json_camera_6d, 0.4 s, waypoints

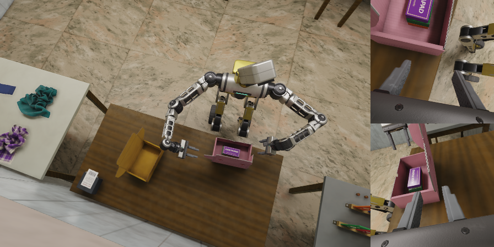R 69 188 1485, 91 30 30, -21 93 -29, 34. L 497 158 1553, -42 19 89, 23 -92 30, 70. Base. Camera 2440, -6 -33 -94
{"right": {"position": [0.069, 0.188, 1.485], "rotation": [0.368, -0.194, -0.909, -0.212, 0.934, -0.286], "gripper": 0.034}, "left": {"position": [0.497, 0.158, 1.553], "rotation": [-0.878, -0.333, -0.343, 0.232, -0.924, 0.303], "gripper": 0.070}, "base": [0.000, 0.000, 0.000]}

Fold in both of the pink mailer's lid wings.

{"right": {"position": [0.070, 0.189, 1.485], "rotation": [0.373, -0.191, -0.908, -0.218, 0.933, -0.286], "gripper": 0.034}, "left": {"position": [0.505, 0.200, 1.506], "rotation": [-0.723, -0.361, -0.589, 0.226, -0.929, 0.292], "gripper": 0.048}, "base": [0.000, 0.000, 0.001]}
